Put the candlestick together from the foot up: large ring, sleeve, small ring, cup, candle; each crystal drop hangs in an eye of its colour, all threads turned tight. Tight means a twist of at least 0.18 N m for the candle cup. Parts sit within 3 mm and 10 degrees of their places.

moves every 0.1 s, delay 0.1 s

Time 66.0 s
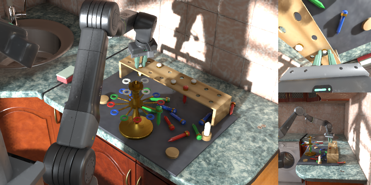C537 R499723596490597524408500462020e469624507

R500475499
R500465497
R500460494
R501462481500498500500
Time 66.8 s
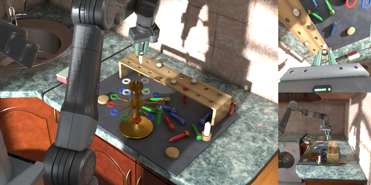C537 R500698579489596524410501456020e466608487

R503479451499494500500
R502479452499494500500
R502478452499494500500
R502478451500495500500
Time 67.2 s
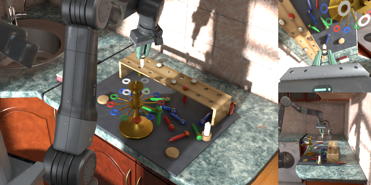C537 R501689558487596523415501448020e464599469

R503479451500495500500
R503479452499494500500
R502481455499494500500
R501492464500496500500
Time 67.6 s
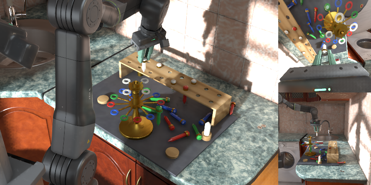C537 R502680537485596522419501441020e460594453

R501502476500498500500
R501504489499499500500
R500501497
hold
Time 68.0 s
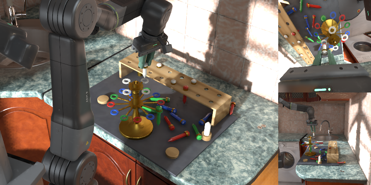C537 R502681531484597521420500439020e458593449

hold
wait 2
R500505500501500500500
R500510500502499500500
R500516500
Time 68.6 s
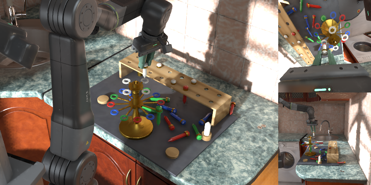C537 R503682531484596522420501439020e459593449

R500520500
R499522500
R499521499
R500516499
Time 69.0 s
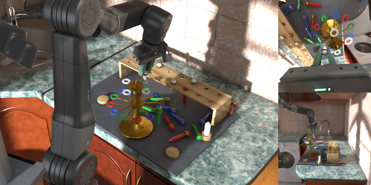C537 R502691531484596522421501439020e461594453

R500510499500500500512
R499504499
hold
hold
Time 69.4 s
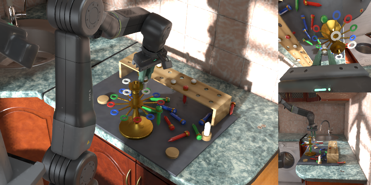C537 R502695531484596522421501439032e461594454

hold
R500500500
hold
hold
hold
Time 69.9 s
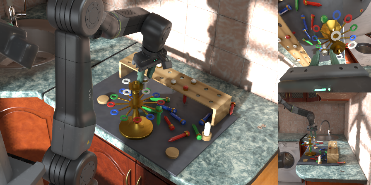C537 R503695531484596522421501439032e461594454

R500486498
R500477499500501500506
R495489512499506499500
R490511528497511498500
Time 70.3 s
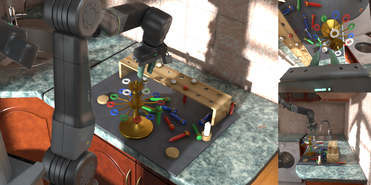C537 R502690533485596522419501442037e460594453

R486528537496513498500
R486536536497513498500
R487540532497513498500
R488542529497513499500
